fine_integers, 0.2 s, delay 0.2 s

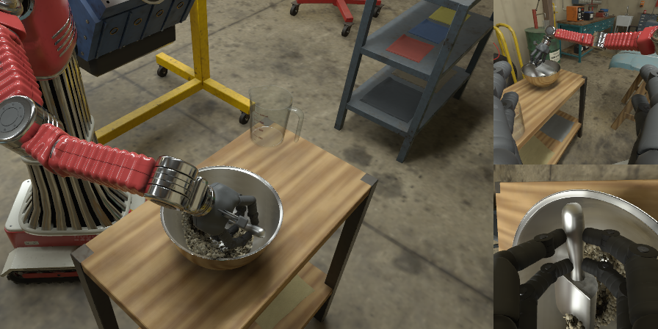R 591 -674 131, 56 25 -79, -48 -69 -55, 13, tips 18 -15 144, 18 13 144, -18 12 144, -18 -10 143. L 500 43 416, -26 -96 -7, -97 26 0, 126, tips 18 74 147, 18 -74 147, -18 -74 147, -18 74 147. Camera 513 -1221 828, 10 72 -69, 100 -8 6
59116,-67426,13117,-24549,8999,-6370,1264,1818,-1522,14417,1842,1342,14441,-1842,1234,14445,-1842,-1017,14322,49989,4346,41562,10599,-13770,9864,12610,1842,7401,14657,1842,-7409,14653,-1842,-7409,14653,-1842,7409,14653

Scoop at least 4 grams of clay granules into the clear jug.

56552,-70335,15883,-23162,12362,-5211,0,1836,1386,12801,1842,-2911,11414,-1842,-2948,11253,-1842,2811,11454,49919,4354,41596,10584,-13784,9869,12610,1842,7401,14656,1842,-7410,14652,-1842,-7410,14652,-1842,7410,14652
